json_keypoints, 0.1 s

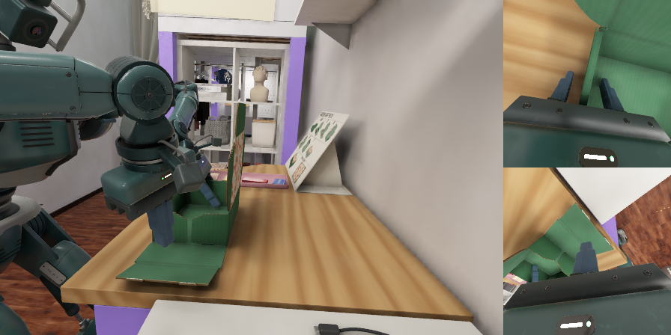R 458 -255 94, 2 26 -96, -48 -84 -24, 0. L 476 106 24, 55 5 -83, 2 -100 -5, 50. Base. Camera 590 -614 285, -3 97 -23, 100 4 5
{"right": {"points": [456.4, -286.8, 209.4, 463.2, -246.8, 96.0, 453.5, -263.6, 91.2]}, "left": {"points": [409.5, 98.9, 123.9, 476.3, 70.6, 22.1, 475.2, 140.4, 25.9]}, "base": [0.0, 0.0, 0.000]}

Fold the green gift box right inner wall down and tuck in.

{"right": {"points": [457.6, -302.2, 197.4, 462.4, -258.4, 85.3, 455.4, -276.6, 79.7]}, "left": {"points": [408.8, 100.7, 114.6, 476.9, 72.3, 13.7, 475.9, 142.1, 17.6]}, "base": [-0.1, 0.0, 0.000]}
